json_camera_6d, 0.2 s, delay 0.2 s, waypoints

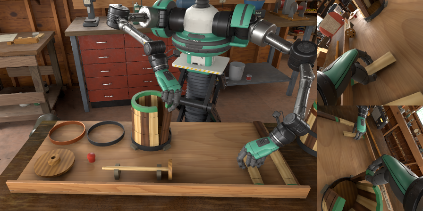R 42 0 908, -11 87 48, 64 43 -64, 9, tips 15 35 125, 21 59 127, 4 60 127, -10 40 66, -22 39 60. L 344 220 893, 0 86 51, 100 1 -3, 40, tips 15 -20 124, 23 -75 125, 6 -75 126, -10 -41 66, -21 -39 60. Base. Camera 1440, -1 -86 -52
{"right": {"position": [0.042, 0.000, 0.908], "rotation": [0.760, -0.233, 0.607, 0.640, 0.430, -0.637], "gripper": 0.009, "thumb": [0.015, 0.035, 0.125], "index": [0.021, 0.059, 0.127], "middle": [0.004, 0.060, 0.127], "ring": [-0.010, 0.040, 0.066], "little": [-0.022, 0.039, 0.060]}, "left": {"position": [0.344, 0.220, 0.893], "rotation": [0.030, -0.511, 0.859, 1.000, 0.013, -0.027], "gripper": 0.040, "thumb": [0.015, -0.020, 0.124], "index": [0.023, -0.075, 0.125], "middle": [0.006, -0.075, 0.126], "ring": [-0.010, -0.041, 0.066], "little": [-0.021, -0.039, 0.060]}, "base": [0.000, 0.000, 0.000]}

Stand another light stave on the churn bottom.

{"right": {"position": [0.010, 0.009, 0.914], "rotation": [0.798, -0.317, 0.513, 0.601, 0.355, -0.716], "gripper": 0.000, "thumb": [0.015, 0.045, 0.122], "index": [0.021, 0.054, 0.126], "middle": [0.004, 0.054, 0.125], "ring": [-0.010, 0.040, 0.066], "little": [-0.021, 0.039, 0.060]}, "left": {"position": [0.344, 0.221, 0.893], "rotation": [0.030, -0.511, 0.859, 1.000, 0.012, -0.027], "gripper": 0.041, "thumb": [0.015, -0.019, 0.124], "index": [0.023, -0.075, 0.125], "middle": [0.006, -0.073, 0.125], "ring": [-0.010, -0.041, 0.066], "little": [-0.021, -0.039, 0.060]}, "base": [0.000, 0.000, 0.000]}
